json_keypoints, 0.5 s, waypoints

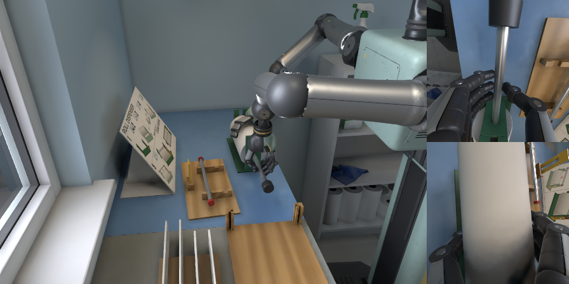R 442 -350 75, 46 44 -78, 84 8 54, 94, tips 0 -57 146, 23 55 147, 0 55 147, -23 52 147. L 421 -107 92, -1 -10 -100, 100 8 -1, 11, tips 0 16 144, 23 -13 146, 0 -13 147, -23 -13 147. Base. Camera 592 852 732, -1 -88 -48, -100 3 -3
{"right": {"points": [387.7, -402.8, 167.8, 394.6, -355.0, 44.0, 490.3, -345.9, 105.4], "thumb": [0.0, -56.7, 145.7], "index": [23.0, 55.4, 147.1], "middle": [0.0, 55.0, 147.3], "ring": [-23.0, 52.3, 147.2]}, "left": {"points": [421.8, -95.3, 211.9, 436.7, -106.1, 92.3, 405.6, -108.5, 92.7], "thumb": [0.0, 15.5, 144.4], "index": [23.0, -13.2, 146.2], "middle": [0.0, -13.3, 146.7], "ring": [-23.0, -13.3, 146.6]}, "base": [0.0, 0.0, 0.000]}

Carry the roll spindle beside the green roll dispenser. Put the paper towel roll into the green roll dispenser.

{"right": {"points": [387.5, -402.5, 168.5, 400.5, -354.2, 48.7, 483.8, -346.1, 102.1], "thumb": [0.0, -31.5, 145.5], "index": [23.0, 40.7, 147.8], "middle": [0.0, 40.3, 147.9], "ring": [-23.0, 39.8, 147.7]}, "left": {"points": [426.5, -165.5, 212.3, 436.9, -177.2, 92.9, 416.9, -178.8, 93.1], "thumb": [0.0, 5.2, 140.3], "index": [23.0, -8.0, 144.3], "middle": [0.0, -7.2, 144.5], "ring": [-23.0, -7.2, 144.5]}, "base": [0.1, -0.1, 0.000]}
